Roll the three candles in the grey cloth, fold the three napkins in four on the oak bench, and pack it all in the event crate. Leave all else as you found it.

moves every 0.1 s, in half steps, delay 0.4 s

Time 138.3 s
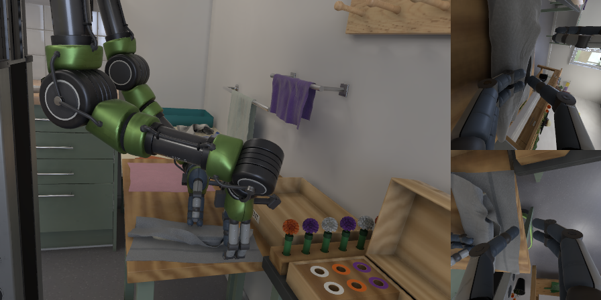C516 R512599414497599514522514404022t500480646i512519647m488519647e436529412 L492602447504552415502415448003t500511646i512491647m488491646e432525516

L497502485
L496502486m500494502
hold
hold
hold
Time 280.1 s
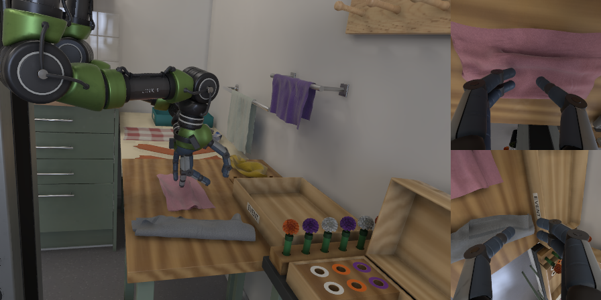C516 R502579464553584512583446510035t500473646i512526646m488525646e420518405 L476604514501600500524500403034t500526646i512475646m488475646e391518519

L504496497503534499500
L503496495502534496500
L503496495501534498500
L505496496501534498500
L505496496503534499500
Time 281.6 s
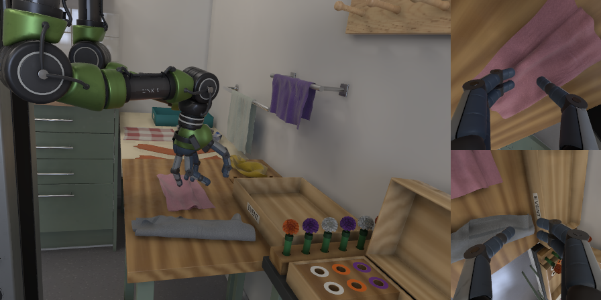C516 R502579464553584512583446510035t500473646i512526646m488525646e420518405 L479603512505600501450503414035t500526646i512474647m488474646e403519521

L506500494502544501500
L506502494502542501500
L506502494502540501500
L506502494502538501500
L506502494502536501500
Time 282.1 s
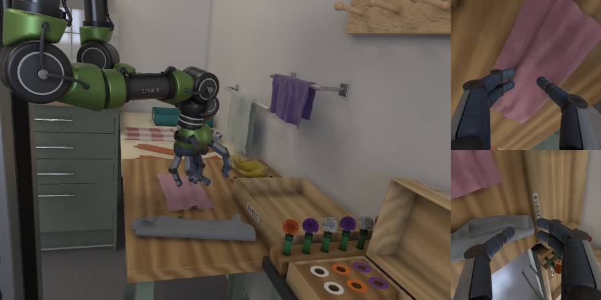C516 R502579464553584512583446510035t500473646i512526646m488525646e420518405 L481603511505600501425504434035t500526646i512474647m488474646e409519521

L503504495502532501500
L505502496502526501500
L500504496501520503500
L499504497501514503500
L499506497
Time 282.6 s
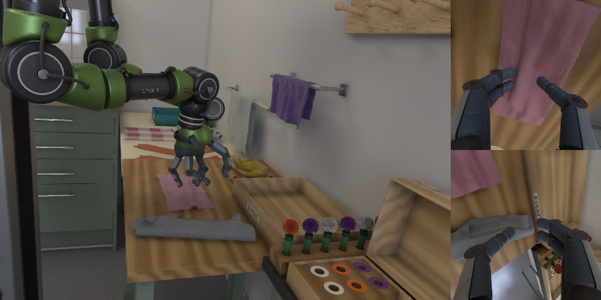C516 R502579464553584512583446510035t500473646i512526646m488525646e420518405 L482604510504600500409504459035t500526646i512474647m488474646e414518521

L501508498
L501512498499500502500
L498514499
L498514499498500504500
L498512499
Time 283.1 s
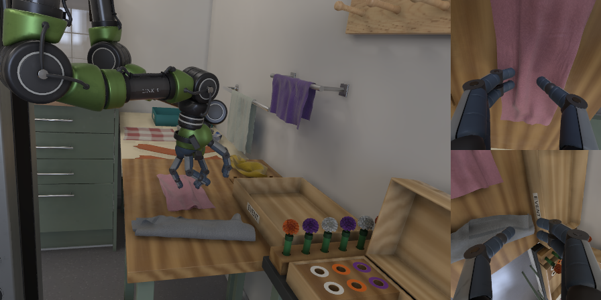C516 R502579464553584512583446510035t500473646i512526646m488525646e420518405 L483605509503600501404503471035t500526646i512474647m488474646e417518520

L500510500
hold
hold
L498500499
hold
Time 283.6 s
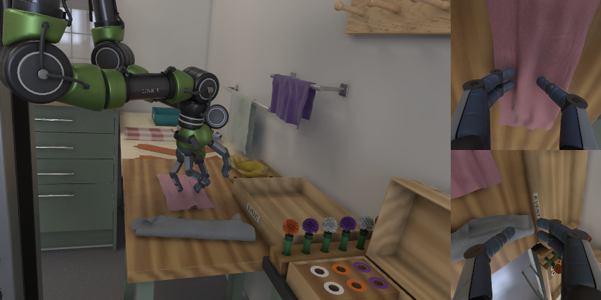C516 R502579464553584512583446510035t500473646i512526646m488525646e420518405 L483608509501600500404501471035t500526646i512474647m488474646e420518520

hold
Lt500499500i500501500m500501500
hold
Lt500498500
Lt500497499i500501500m500501500
Lt500493498i500505499m500505499
Lt500498500i500501500m500501500
L497500501t500494498i500505499m500505499
Lt500502501i500499501m500499501
Lt500496499i500503499m500503499
Lt500501501i500501500m500501500
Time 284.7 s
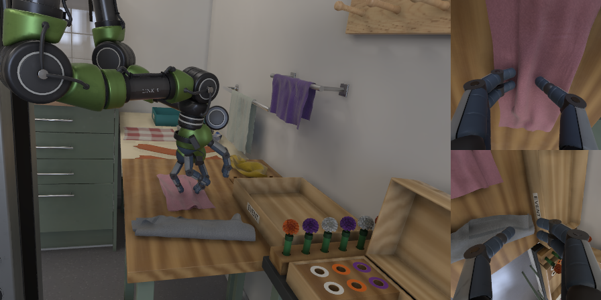C516 R502579464553584512583446510035t500473646i512526646m488525646e420518405 L483609509501600500404501471030t500523645i512476646m488476646e421518520

Lt500497499i500503499m500503499
Lt500500501i500502501m500502501
Lt500497499i500502500m500502500
Lt500491497i500506498m500506498
Lt500499500i500501500m500501500
Lt500497499i500504499m500504499
L498500499t500502502i500499501m500499501
Lt500495499i500504499m500504499
Lt500490497i500508498m500508498
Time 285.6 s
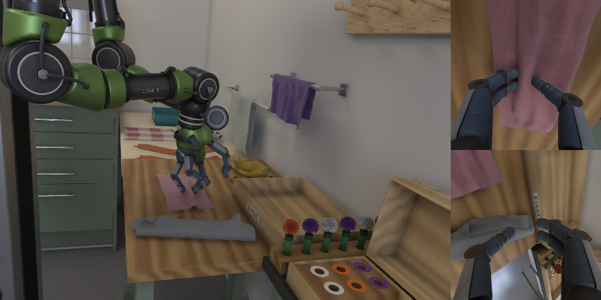C516 R502579464553584512583446510035t500473646i512526646m488525646e420518405 L483609509501600500404501471017t500516644i512482646m488482646e421518520

hold
hold
Lt500499500i500502500m500502500
Lt500501501
Li500500501m500500501
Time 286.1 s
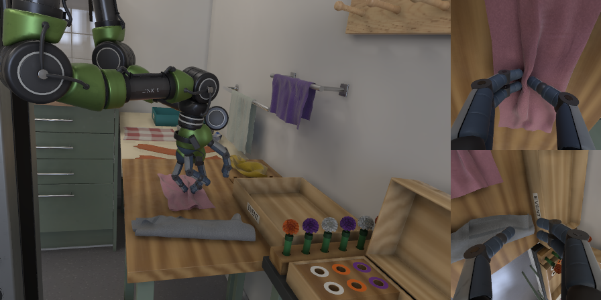C516 R502579464553584512583446510035t500473646i512526646m488525646e420518405 L483609509501600500404501471003t500509642i512488644m488488644e421518520

Lt500498500i500502500m500502500
hold
Lt500494498i500505498m500505498
Lt500495498
Lt500492496i500508497m500508497
Lt500491496
Li500508497m500508497
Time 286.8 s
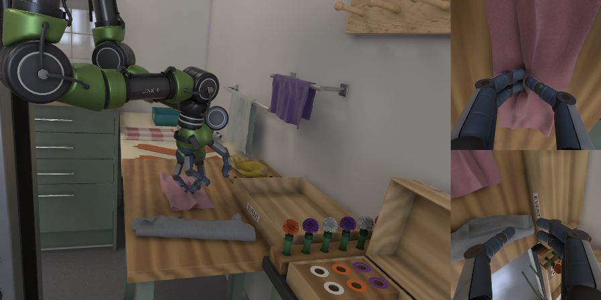C516 R502579464553584512583446510035t500473646i512526646m488525646e420518405 L483609509501600500404501471000t500506642i512491645m488491645e421518520

Lt500490496m500508497
Li500509497
Lm500509497
Lt500490495
Li500510496
Lt500489495m500510496
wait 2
L500498500
L500494500
L502490501
L502486501501500498500
L504486502
L505486503502500496500
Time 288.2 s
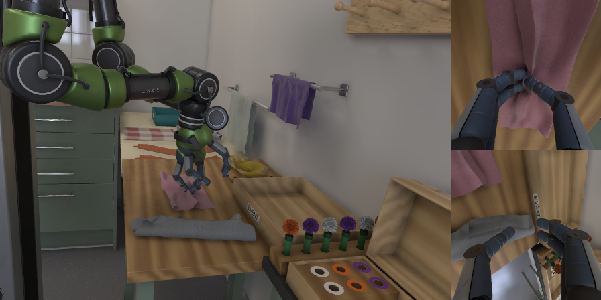C516 R502579464553584512583446510035t500473646i512526646m488525646e420518405 L483609509501600500404501471000t500505643i512492645m488492645e421518520

L510486503
L512488504502500496500
L515488506
L519490508
L521492507501500498500
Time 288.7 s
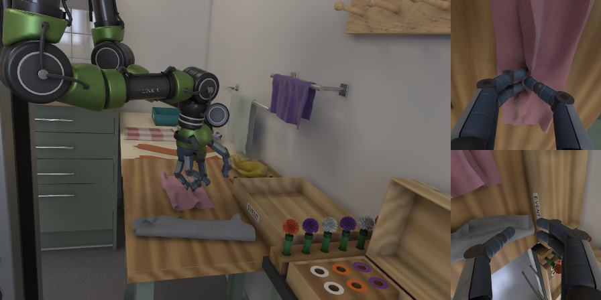C516 R502579464553584512583446510035t500473646i512526646m488525646e420518405 L484606509502600500404502471000t500505643i512492645m488492645e420518520

L520494506
L512496504501500498500
L505500503
L500504500500500500500
L498510499499500502500
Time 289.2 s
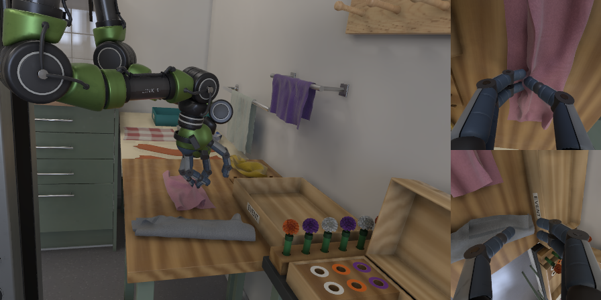C516 R502579464553584512583446510035t500473646i512526646m488525646e420518405 L488604510504600501404504471000t500505643i512492645m488492645e422517520

L498512499498500504500
L497514501
L497512501500500504500
L496510500
hold
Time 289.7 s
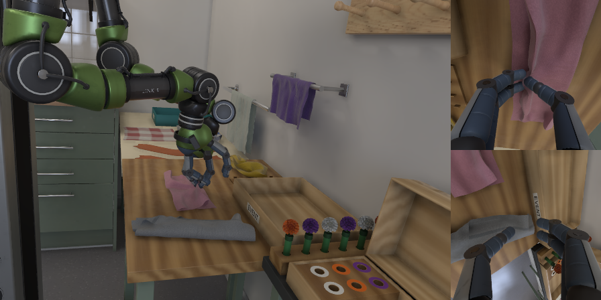C516 R502579464553584512583446510035t500473646i512526646m488525646e420518405 L490605511504600501404504471000t500505643i512492645m488492645e424517520

hold
L498500499
hold
hold
hold
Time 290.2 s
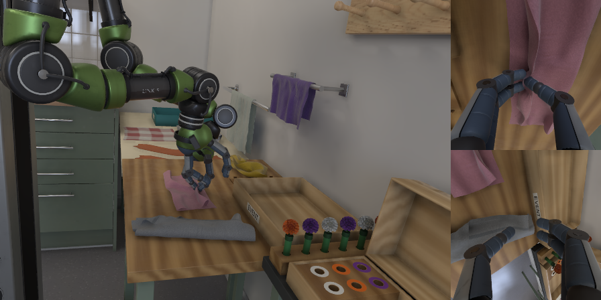C516 R502579464553584512583446510035t500473646i512526646m488525646e420518405 L489607511501600501404501471000t500505643i512492645m488492645e426516520

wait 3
L500500500t500493496i500507497m500507497
L500500500498502499500t500502500i500501500m500499500
L503498499t500508502i500496501m500495501
L503498499t500511503i500493502m500493502
L504498500t500510502i500492501m500492501
L504498502t500506501
L504496502t500504500i500495500m500496500
L504496502t500504500i500496500m500496500
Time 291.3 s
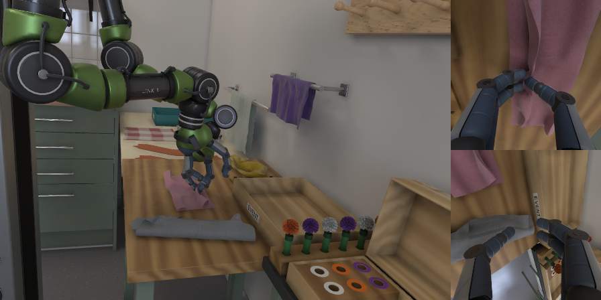C516 R502579464553584512583446510035t500473646i512526646m488525646e420518405 L489608511501600500404501472000t500508643i512492645m488491645e427516520

L504494502t500504500i500496500m500496500
L505494503501500498500t500504500i500496500m500496500
L505490503t500504500i500496500m500496500
Rm500501500 L504488505500500496500t500504500i500496500m500496500
R497500501497500501500 L496480507502500492500t500504500i500496500m500496500
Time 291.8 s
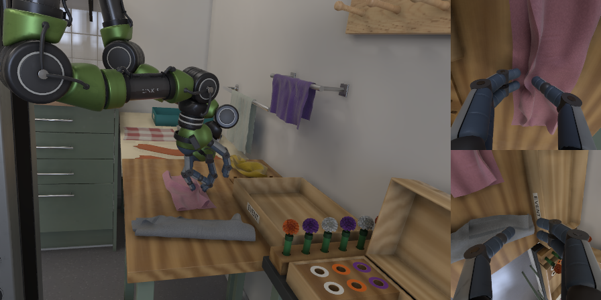C516 R502579464553584512583446510035t500473646i512526646m488525646e420518405 L491607511501600500404501472019t500519645i512482647m488483646e428516520

R496504503t500499500i500501500m500502500 L487474511502500488500t500504500i500496500m500496500
R494506503496498503500 L476466519505500482500i500496500m500496500
R492510507496496507500 L469464524504500480500
R488512509495494509500 L463470528505500482500
R485516515494494511500 L459480530502500488500
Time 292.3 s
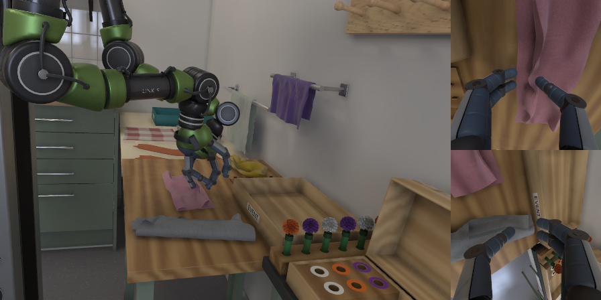C516 R502580464553584512584446510035t500473646i512526646m488525646e420518405 L492605512504600501404504472031t500525645i512477647m488477646e426516520

R476522523492494514500 L456490535502498492500
R468526538492494519500 L451494540
R457530550490492522500 L447496544
R450534559491490525500 L441498546501498498500
R447536560491490525500 L440498545
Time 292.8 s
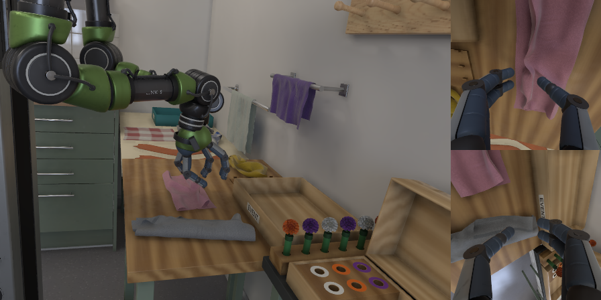C516 R500582466549587511586450514037t500472646i512526646m488527646e422518407 L486598517516599503405517472037t500528645i512473647m488473647e410519521

R448536558491492525500 L444498540
R454534548492492523500 L452500534
R460530537494494520500 L461502527
R467528528496494516500 L466504520501500503500
R471528521497496514500 L471506516500498504500
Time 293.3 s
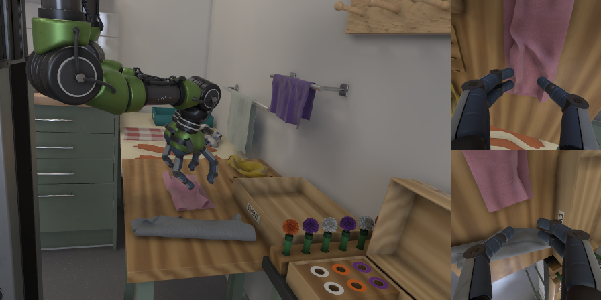C516 R491589476534594507591466523037t500472646i512526646m488527646e430519413 L475598527519598504406519471037t500528645i512473647m488473647e398518520

R475524516498496512500 L476508510499498506500
R478522511499496511500 L482510508499500506500
R482514508 L486508504499500506500
R486510504500498504500 L490506502
R493506501
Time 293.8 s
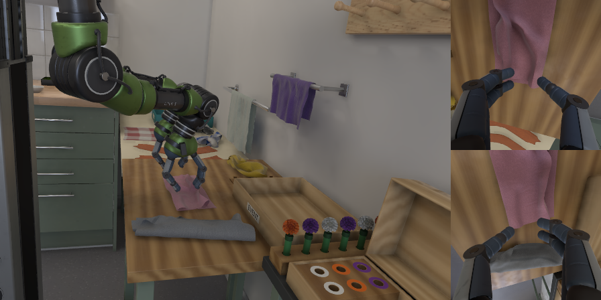C516 R482596485520598503594480528037t500472646i512526646m488527646e436518421 L466598533518598504406518471037t500528645i512473647m488473647e392518518

R496502498499500502500 L497500501
R498500499
hold
hold
R498502499501500503500 L497502496499500502500
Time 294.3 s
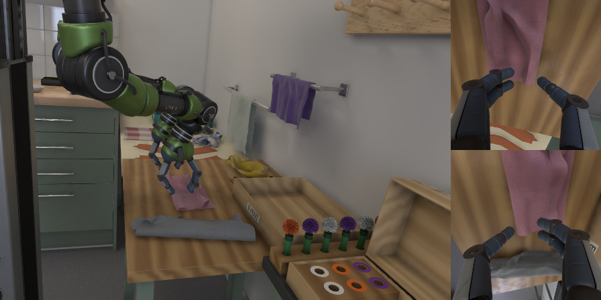C516 R479600487514599503594485530037t500472646i512526646m488527646e438518424 L463600534514599503406514470037t500528645i512473647m488473647e392518518

R498508499500500504500m500499500 L497508496499500506500t500499500i500501500m500501500
R501514498500500509500 L496514495498500508500t500499500
R501518498499500511500 L497518496499500511500t500499500
R501522498498500512500 L497522496498500512500t500501500
R498524499498500512500 L497522496498500512500t500501500
R500522500499500511500 L495522497497500510500
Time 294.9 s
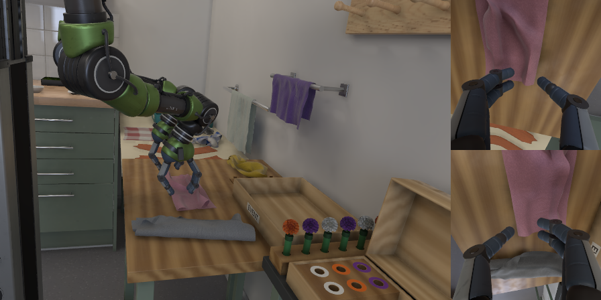C516 R479601487513599503594487530037t500472646i512526646m488527646e439518425 L463601534513599502406513470037t500527645i512473647m488473647e393518518

R498520499498500508500 L496520498498500508500
R499516497499500506500 L496516498499500506500
R499514497 L499512497500500504500
L499508497
R500506500 L498506499
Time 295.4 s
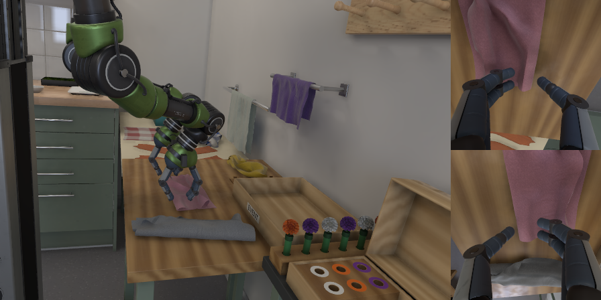C516 R479606487504600501595496530037t500472646i512526646m488526646e443517429 L463606534504600501405504470037t500528645i512474647m488474646e399518519

R498502499
hold
hold
Rt500501500
Rt500505499i500497500m500498500 Lt500496499i500503499m500503499
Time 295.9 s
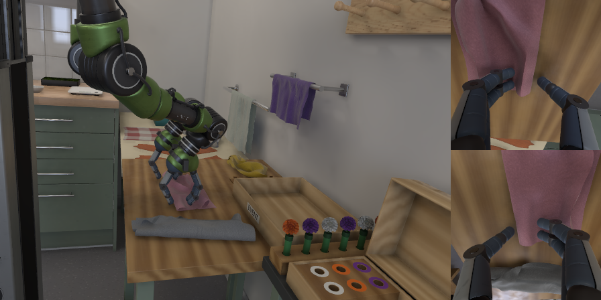C516 R479608487501600501595499530037t500472646i512526646m488526646e445516431 L462609534501600500405501470037t500528645i512474647m488474646e402519520

R498500499t500503500m500497500 Lt500497500i500503500m500503500
Rt500504499 Lt500497500
Rt500509497i500493498m500493498 Lt500492498i500507499m500506499
Rt500502500i500499500m500499500 Lt500498500i500502500m500502500
Rt500498501i500501501m500501501 Lt500494498i500505499m500505499
Rt500499501i500500501m500500501 L499500497t500501501i500500501m500500501
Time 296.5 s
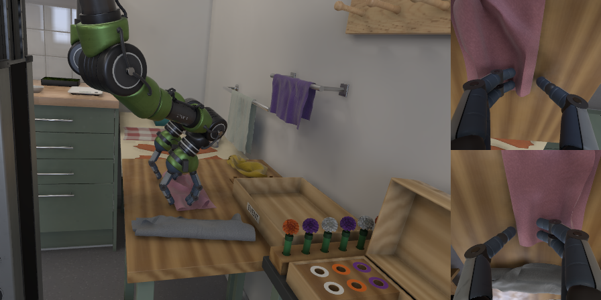C516 R479609487501600501595499530032t500476645i512525646m488525646e445516431 L462609534501600500405501470032t500525645i512476646m488476646e402519520

Rt500500501i500498501m500498501 Lt500502501i500499501m500499501
Rt500504499i500496499m500497499 Lt500499500i500501500m500501500
Rt500500501i500498500m500499500 Lt500501501i500501500m500499500
Rt500504499i500497499m500497499 Lt500496499i500504499m500503499
Rt500500501i500499500m500499500 Lt500499501i500501500m500502500
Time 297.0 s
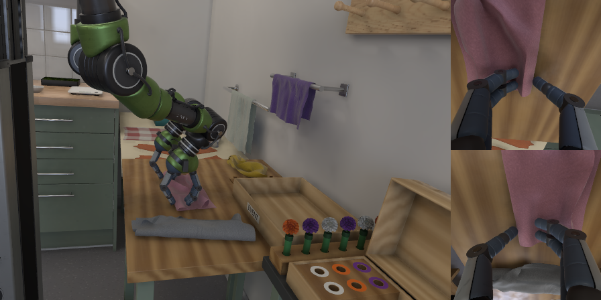C516 R479609487501600501595499530028t500478645i512523647m488522647e445516431 L462609534501600500405501470022t500520644i512481646m488480646e402519520

Rt500504498i500497499m500497499 Lt500496499i500504499m500504499
Rt500499501i500500501m500500501 Lt500501501i500500501m500501501
Rt500501500i500500501m500500501 Lt500497499i500503500m500502500
Rt500505499i500497499m500497499 L498500499t500492497i500506498m500506498
Rt500502499i500498499m500498499 Lt500487496i500510497m500509497
Rt500499500i500499500m500499500 Lt500492497i500507498m500507498
R498500499t500500501 Lt500494498i500506498m500505499
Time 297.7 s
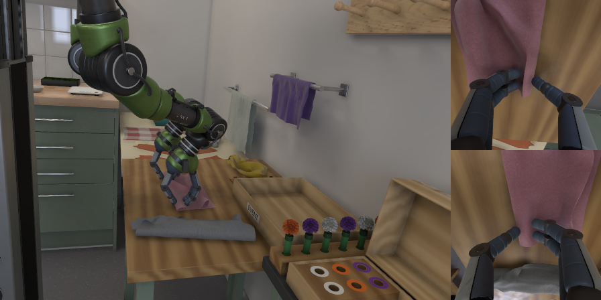C516 R479609487501600501595499530020t500482645i512518646m488518646e445516431 L462609533501600500405501470019t500518645i512483646m488482646e402519520

Rt500506498i500495499m500495499 Lt500498500i500503500
Rt500513495i500490497m500490497 Lt500501502i500500501m500499501
Rt500513494i500489496m500489496 Lt500503502i500498501
Rt500510496i500491497m500491497 Lt500503502i500498501
Rt500504499i500495499m500496499 Lt500504501i500497501m500497501
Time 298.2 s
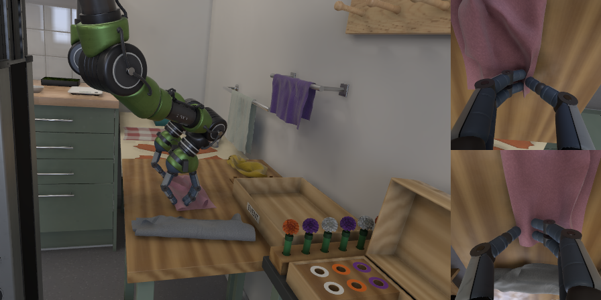C516 R479609487501600501595499530016t500484645i512517646m488517646e445516431 L462609533501600500405501470000t500507641i512492644m488491644e402519520

Lt500505502i500497502m500497502
Ri500497500 Lm500498502
Rt500504499i500496499m500496499 Lt500501501i500499501m500498501
Lt500495498i500504498m500504498
Rt500507497i500494497m500494498 Lt500500501i500501500m500501500
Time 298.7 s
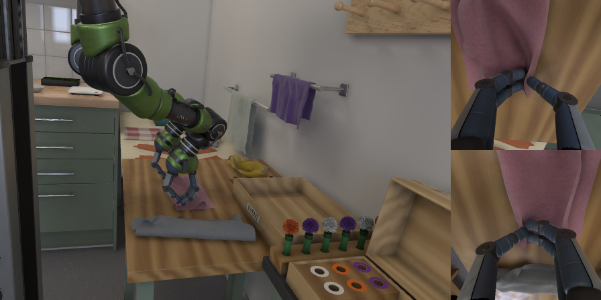C516 R479609487501600501595499530000t500495641i512507644m488508644e445516432 L462609533501600500405501470004t500511644i512490645m488489645e402519520

Rt500508497i500493497m500493498 Lt500496499i500504499m500504499
Rt500507497 Lt500492496i500508497m500508497
Lt500485493i500512495m500512495
Rt500508497i500492497m500492497 Li500510496m500510496
hold
Rt500509496
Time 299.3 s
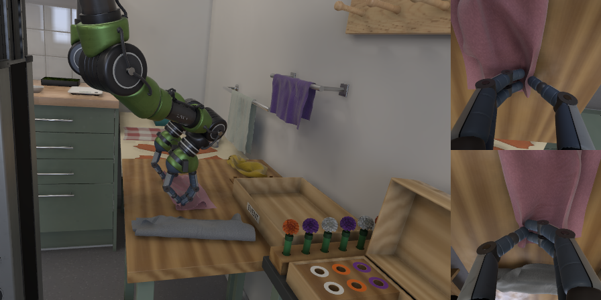C516 R479609487501600501595499530000t500496641i512507644m488508644e445516432 L462609533501600500405501470005t500512645i512490646m488489646e402519520

Ri500491496m500491496 Li500509496
Lm500508497
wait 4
R499496497 L498496499
R499494497 L500494500
R501490498499500497500 L500490500499500497500
R500486500500500496500 L500486500500500496500
R500482500501498494500 L498482499501500494500
R500478500502500492500 L500478500502500492500
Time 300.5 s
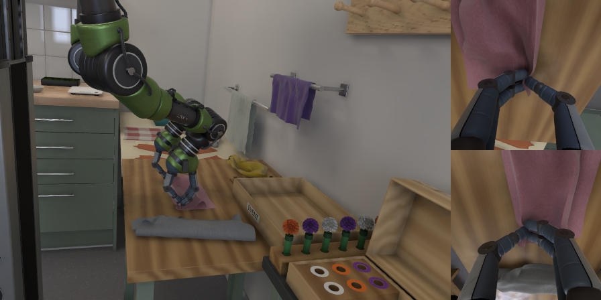C516 R479609487501600501595499530000t500496642i512507645m488508645e445516431 L462609533501600500405501470000t500506643i512494645m488494644e402519520

R503476499503500490500 L504474500503500490500
R507472499502502488500 L509470500504502488500
R512468502503502486500 L512468502503502486500
R517464502504502484500 L519464503505502482500
R519460503505502482500 L522462505505502482500
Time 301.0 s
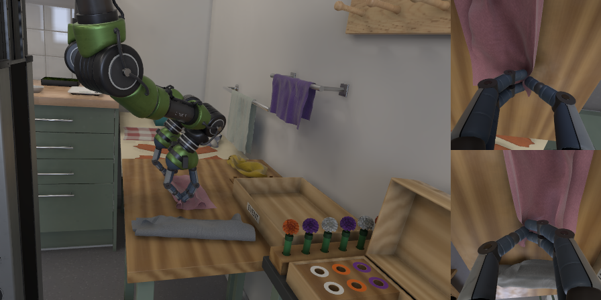C516 R479606487504600501595496531000t500496642i512507645m488508645e443516430 L463606534504600501405504470000t500506643i512494645m488494644e399518519

R520458504503502481500 L525460504506502480500
R520458504503502481500 L528458506506504480500
R522460505505502482500 L528458506505504482500
R525462504505504482500 L528460506504504484500i500509496
R525464504504504484500 L531462505504502484500
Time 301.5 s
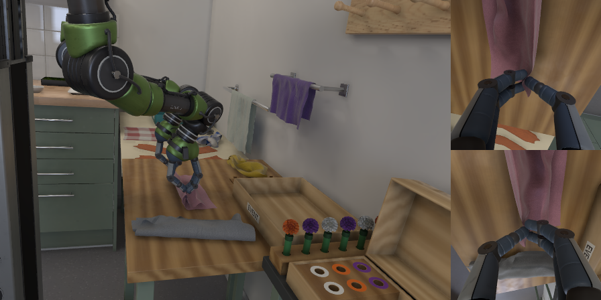C516 R483599487515599504594485529000t500496642i512507645m488508645e439518425 L466599534515599503406515471000t500506643i512494645m488494644e394518518

R527464505504504484500 L533464506504502484500
R528466506503502486500 L535466507503502486500
R529466504505502487500 L536466508505504487500
R531466505505502487500 L538466509505504487500
R533466506505504487500 L540466510505504487500
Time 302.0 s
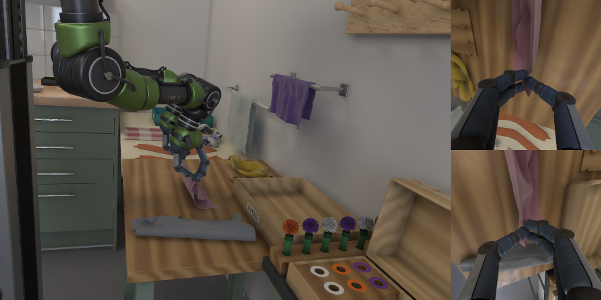C516 R488590489528596506592471526000t500496642i512507645m488507645e437518422 L473590536528596506408529474000t500506643i512494645m488494644e391518518

R535466507504504488500 L542468511504502488500
R536468508504504488500 L544468510504502488500
R536472506504502488500 L544470510503502490500
R531476505503502490500 L540474510503504490500
R525480504 L530480507504502493500
